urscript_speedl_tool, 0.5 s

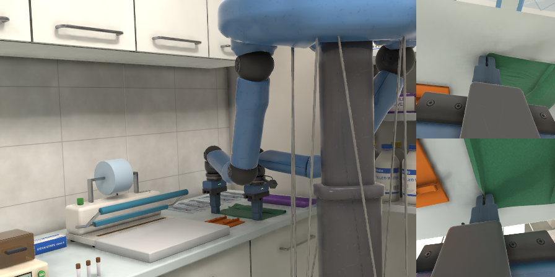R 167 405 1750, 0 100 0, 68 0 74, 2. L 14 405 1890, -1 100 0, 68 0 73, 2. Base. Camera 418, 0 6 100, 100 4 0

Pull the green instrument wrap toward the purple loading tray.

speedl(in_tool([0.001, 0.015, -0.030, -0.01, 0.01, 0.00]), a=5) # right
rq_move(255) # right
speedl(in_tool([0.001, 0.014, -0.028, 0.00, 0.00, 0.00]), a=5) # left
rq_move(255) # left
set_base([0.000, 0.000, 0.000])
